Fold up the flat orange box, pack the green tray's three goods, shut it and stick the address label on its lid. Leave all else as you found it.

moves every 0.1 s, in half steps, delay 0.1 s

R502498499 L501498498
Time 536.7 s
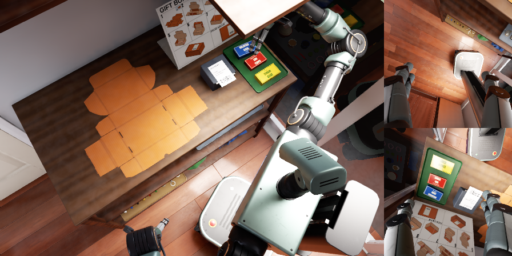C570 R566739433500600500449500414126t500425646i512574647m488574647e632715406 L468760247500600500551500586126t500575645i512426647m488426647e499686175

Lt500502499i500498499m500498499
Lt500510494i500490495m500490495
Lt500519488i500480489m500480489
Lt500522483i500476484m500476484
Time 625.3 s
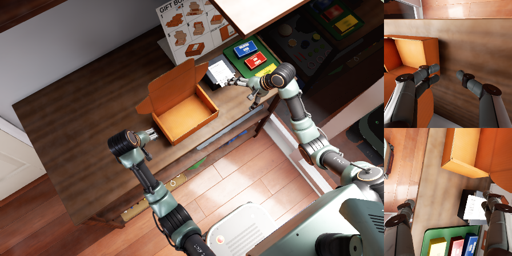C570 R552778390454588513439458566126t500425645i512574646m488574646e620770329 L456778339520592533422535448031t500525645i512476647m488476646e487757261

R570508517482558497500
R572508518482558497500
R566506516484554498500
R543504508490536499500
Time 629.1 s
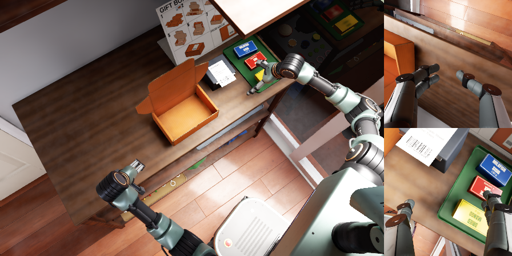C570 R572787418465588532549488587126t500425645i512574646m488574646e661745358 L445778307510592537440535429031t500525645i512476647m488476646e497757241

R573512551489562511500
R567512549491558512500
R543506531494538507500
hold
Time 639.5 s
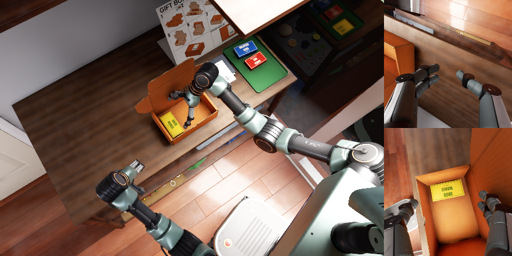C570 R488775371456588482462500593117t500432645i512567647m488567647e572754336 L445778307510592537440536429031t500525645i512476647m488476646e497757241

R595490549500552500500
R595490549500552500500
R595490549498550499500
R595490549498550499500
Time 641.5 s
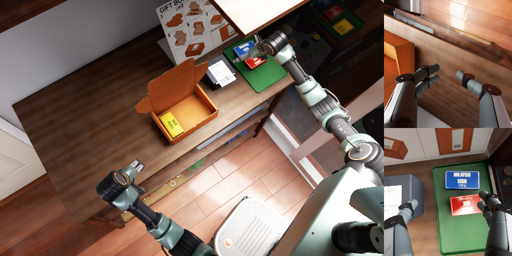C570 R562784447476588540587501550117t500432645i512567647m488566647e621753363 L445778307510592537440535429031t500525645i512476647m488476646e497757241

R507530581502506501500
R504524561502504499500
R501510527502502499500
hold
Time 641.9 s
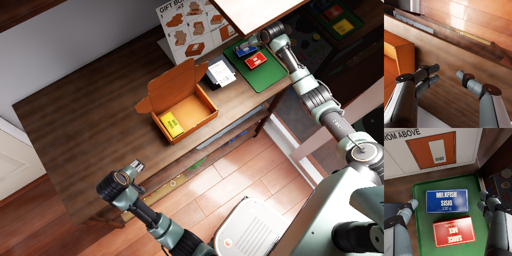C570 R564790463478588541589501546117t500432645i512567647m488566647e612745367 L445778308510592537440535429031t500525645i512476647m488476646e497757241

hold
hold
hold
hold
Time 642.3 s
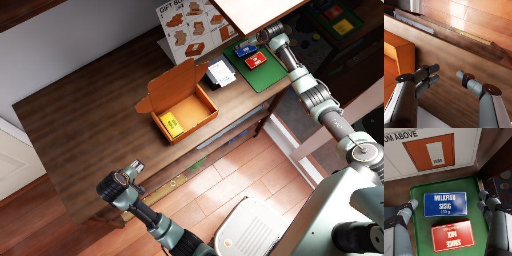C570 R563790463478588542589500546117t500432645i512567647m488566647e612746367 L445778307510592537440535429031t500525645i512476647m488476646e497757241

R497496495
hold
hold
R501496496
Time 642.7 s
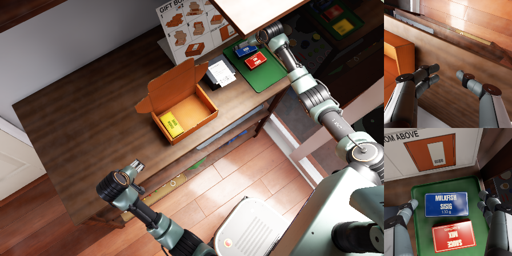C570 R563790463478588542589500546117t500432645i512567647m488566647e612746367 L445778307510592537440535429031t500525645i512476647m488476646e497757241

hold
Rt500498500i500503500m500503500
R498506491t500497500
R496520482m500503500
R498532485m500501500
R500534492
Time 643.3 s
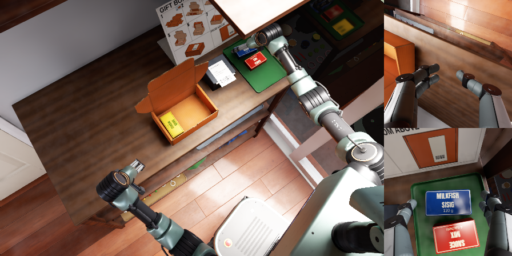C570 R562794461478588542589500546123t500429645i512570647m488570647e612748366 L445778307510592537440535429031t500525645i512476647m488476646e497757241

R501532496
R501528496
R501516496
R501504496
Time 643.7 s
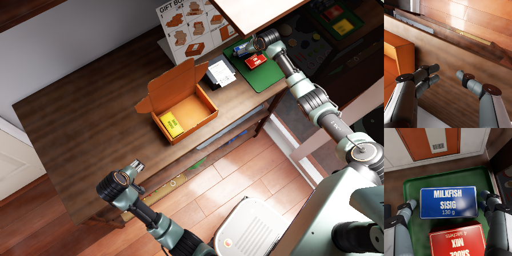C570 R562800461478588542589500546124t500429645i512570647m488570646e612749365 L445778307510592537440535429031t500525645i512476647m488476646e497757241

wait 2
Rt500504500i500498500m500497500
Rt500506500i500496500m500495500
Ri500496500m500494500
Rt500503500i500496500m500493501
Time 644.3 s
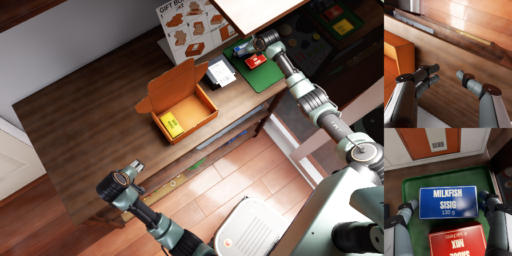C570 R562801461479588542589500546114t500435645i512565647m488567646e612749365 L445778307510592537440535429031t500525645i512476647m488476646e497757241

Rt500502500i500496500m500493501
Rt500502500i500496500m500493501
Rt500502500i500496500m500493501
Rt500502500i500496500m500493501
Rt500503500i500496500m500493501
Rt500503500i500496500m500493501
Rt500498500i500501500m500493501
hold
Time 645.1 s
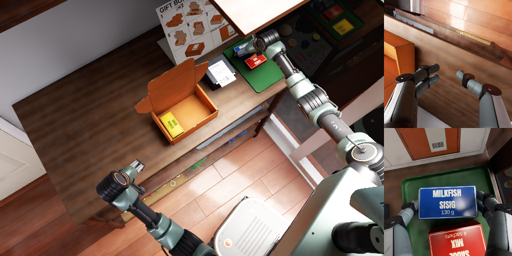C570 R562800461479588542589499546106t500436645i512560647m488560646e612749365 L445778307510592537440535429031t500525645i512476647m488476646e497757241

Rm500493501
hold
Rt500504501i500499500m500497501
Rt500508501i500496500m500495501
Rt500511501i500493501m500492501
Ri500493501m500491501
Rt500508501i500492501m500490501
Rt500508501
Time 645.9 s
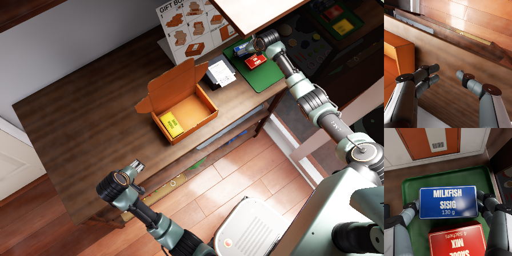C570 R562800461479588542589499546101t500441646i512559647m488559646e611749365 L445778307510592537440535429031t500525645i512476647m488476646e497757241

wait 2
R500460494
R497424487499496502500
R492414462499488502500
R486430430500482500500
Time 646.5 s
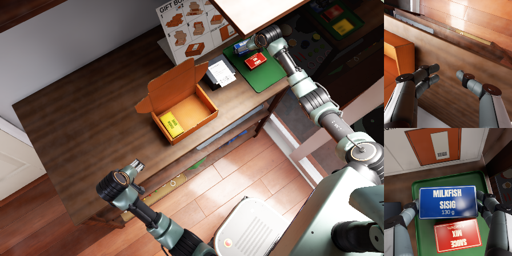C570 R561789457477588541587500549101t500440646i512558647m488558646e615750365 L445778308510592537440535429031t500525645i512476647m488476646e497757241

R481446410500476500500
R476454404500474500500
R474458404500472500500
R473460401499472502500
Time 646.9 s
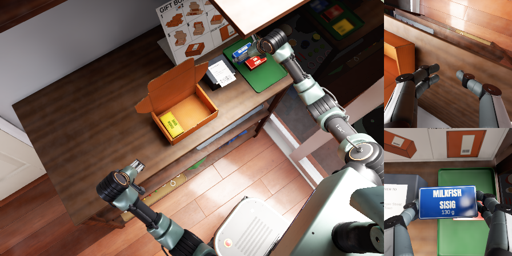C570 R556779438470588536577499564101t500440646i512558647m488558646e624756361 L445778307510592537440535429031t500525645i512476647m488476646e497757241

R475460402499472502500
R473460401498470499500
R466464404498468499500
R456472409500464500500
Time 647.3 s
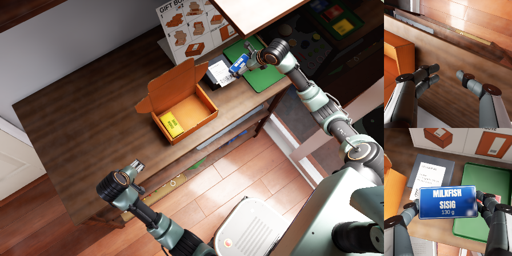C570 R550772417463588529561500579101t500440646i512558647m488558646e627759358 L445778307510592537440535429031t500525645i512476647m488476646e497757241

R442482416500458500500
R429492425499454502500
R418502434498450501500
R414506443500448500500
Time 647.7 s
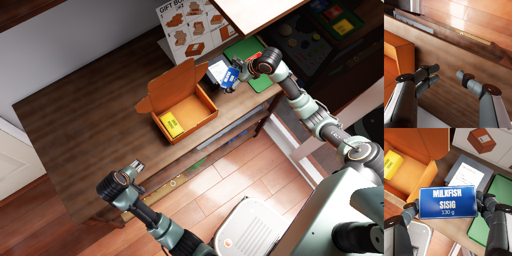C570 R535771401455588515532500595101t500440646i512558647m488558646e614764353 L445778307510592537440535429031t500525645i512476647m488476646e497757241

R410510444500446500500
R413512447500448500500
R413512445500448500500
R413510447500446500500
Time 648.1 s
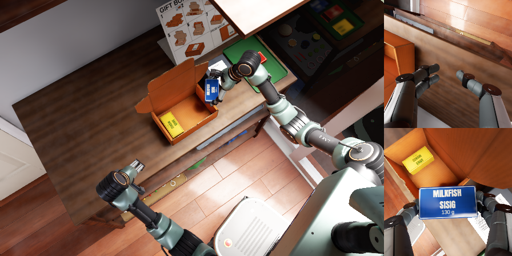C570 R515774389453588496492500600101t500440646i512558647m488558646e594763346 L445778307510592537440535429031t500525645i512476647m488476646e497757241

R409510446499446502500
R409512446499446502500
R411512447502448501500
R416510450502450501500
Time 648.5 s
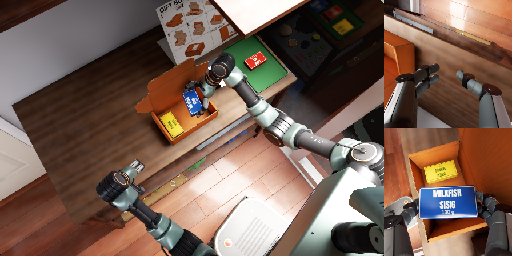C570 R496777378459588478454501589101t500440646i512558647m488558646e577753342 L445778307510592537440535429031t500525645i512476647m488476646e497757241

R449504467501468502500
R487498488
hold
hold
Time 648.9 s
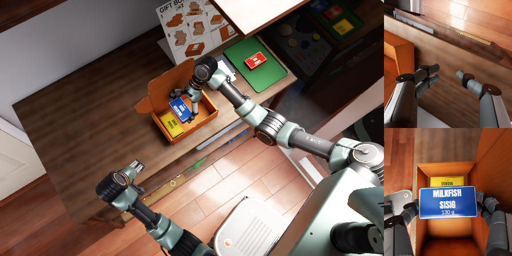C570 R489778373461588473442500581101t500440646i512558647m488558646e571748341 L445778307510592537440535429031t500525645i512476647m488476646e497757241

hold
hold
R502498499
R506498500
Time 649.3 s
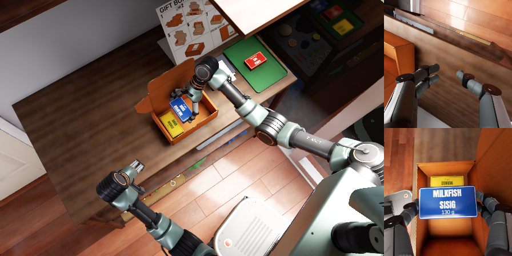C570 R489778374461588473442500582101t500440646i512558647m488558646e571748341 L445778307510592537440535429031t500525645i512476647m488476646e497757241

hold
hold
hold
hold
R509512505500504500500
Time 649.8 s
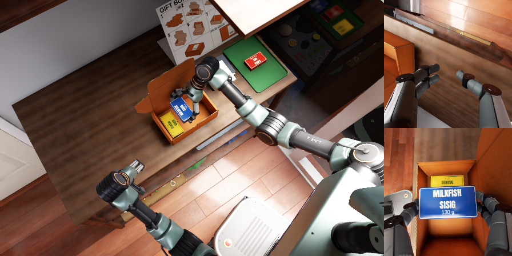C570 R489778374461588473442500582101t500440646i512558647m488558646e572749341 L445778307510592537440535429031t500525645i512476647m488476646e497757241

R518530511500506500500
R516550509
R506560502
R503566497
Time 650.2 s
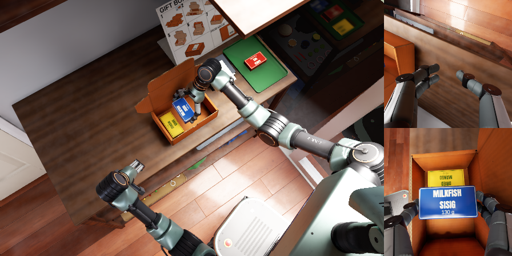C570 R491786376461588474444500583101t500440646i512558647m488558646e575752341 L445778307510592537440535429031t500525645i512476647m488476646e497757241

R501564496
R502552499
R502538499
R502518499
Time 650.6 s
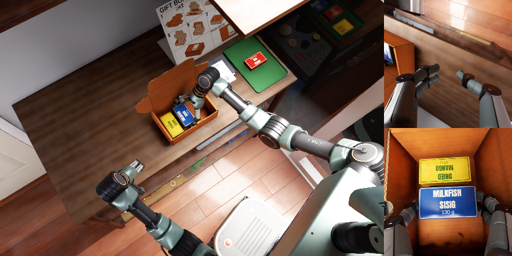C570 R491800375461588474444500583101t500440646i512558647m488558646e576754340 L445778307510592537440535429031t500525645i512476647m488476646e497757241

hold
hold
hold
Rt500507501i500495501m500494501
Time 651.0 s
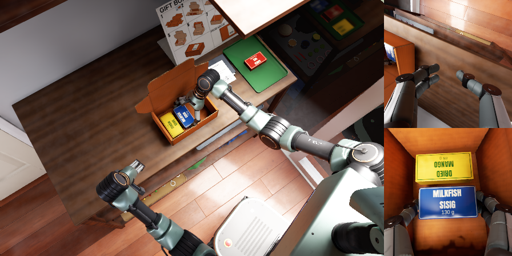C570 R491801376460588474444499583101t500440646i512558647m488558646e576755339 L445778307510592537440535429031t500525645i512476647m488476646e497757241

Rt500502500i500498500m500498500
R503498497t500499500i500501500m500501500
Rt500498500i500502500m500502500
R502496499t500497500i500503500m500503500
R502486499t500497500i500503500m500504500
R502450499t500498500i500501500
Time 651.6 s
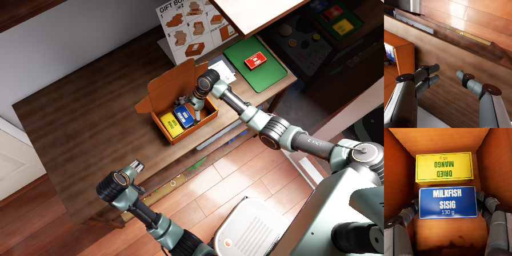C570 R491800375461588474444500583107t500437646i512561647m488561646e576755339 L445778307510592537440535429031t500525645i512476647m488476646e497757241

R502412499i500501500m500503500
R504392499500502500500m500501500
R514400504501504498500
R544430520499516498500i500501500
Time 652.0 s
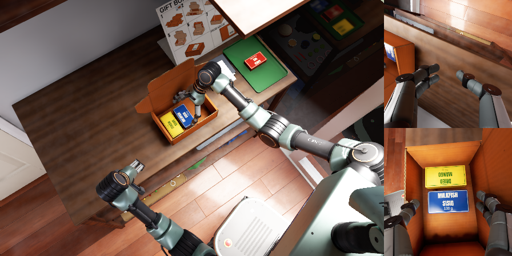C570 R492783375460588475445499584110t500435646i512562647m488563646e574751341 L445778307510592537440535429031t500525645i512476647m488476646e497757241

R577470538499528498500
R596492549499536498500
R602496553498538499500
R598498550498536499500
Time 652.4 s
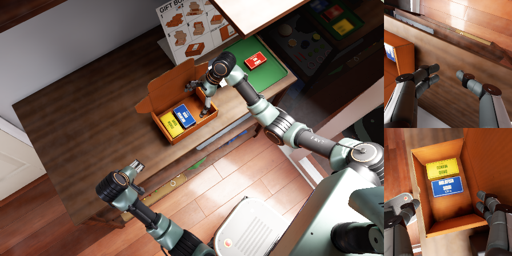C570 R508776384457589483464501593110t500435646i512563647m488563646e589759346 L445778307510592537440536429031t500525645i512476647m488476646e497757241

R597498547501536498500
R597498547501536498500
R596498549499536498500
R596500551499538498500
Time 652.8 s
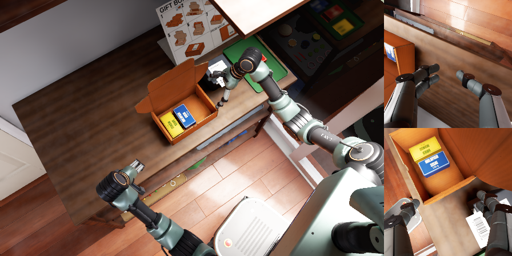C570 R526776393455589493487501599110t500435646i512563647m488563646e604763351 L445778307510592537440536429031t500525645i512476647m488476646e497757241

R593502552499538498500
R588506559501540498500
R579510567501542498500
R571516573499544498500
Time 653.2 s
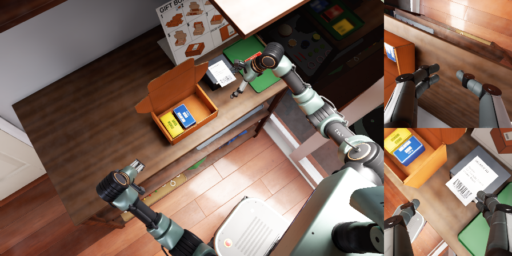C570 R548777408457590508520501598110t500435646i512563647m488563646e631759359 L445778307510592537440535429031t500525645i512476647m488476646e497757241

R562522575499544498500
R556524577501544498500
R553526581501546496500
R551526580501546496500
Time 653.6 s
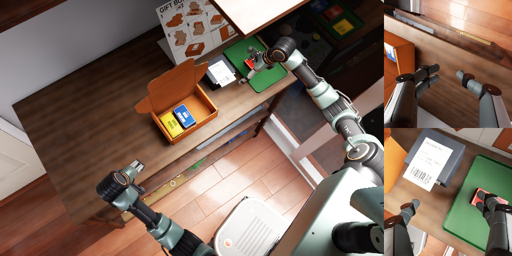C570 R561782425463591520551502586110t500435646i512563647m488563646e637754361 L445778307510592537440535429031t500525645i512476647m488476646e497757241

R550526582501546496500
R552526583501546498500
R547526577501544498500
R529514545502526499500
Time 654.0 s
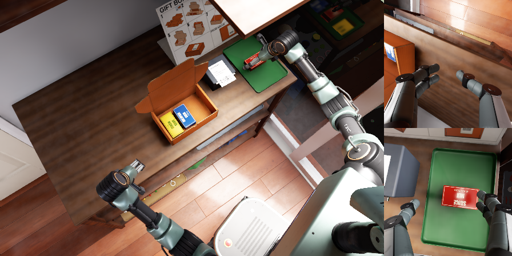C570 R572789444473591530577501563110t500435646i512563647m488563646e633752364 L445778307510592537440535429031t500525645i512476647m488476646e497757241

R509502511502510499500
hold
hold
hold
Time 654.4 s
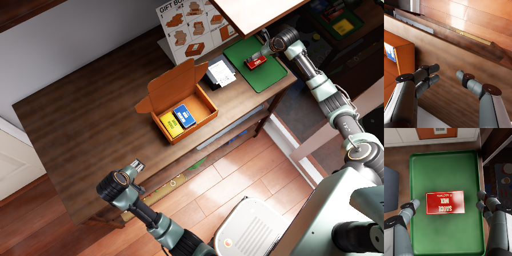C570 R575790448477591533582500557110t500435646i512563647m488563646e633752364 L445778307510592537440535429031t500525645i512476647m488476646e497757241

R499498498
R499510496498500499500t500497500i500504500m500503501
R496534493495500496500
R496548491493500494500
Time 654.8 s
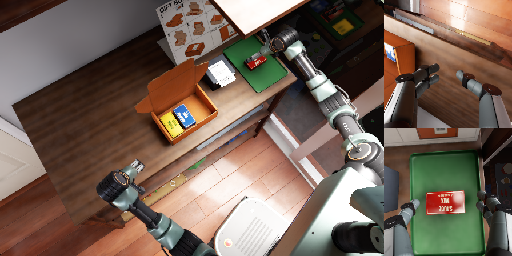C570 R575792448477592532582501557114t500434646i512565647m488565647e631753363 L445778307510592537440535429031t500525645i512476647m488476646e497757241

R498548493
R499532496
R501514496498500499500
hold
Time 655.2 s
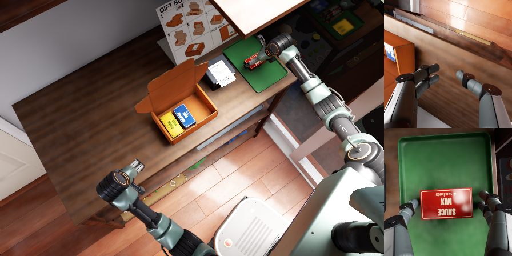C570 R574801447480593530582500557118t500432646i512567647m488567647e628755362 L445778307510592537440535429031t500525645i512476647m488476646e497757241

Rm500499500
hold
R501502496499500502500t500506500i500496500m500495500
Rt500505500m500494500
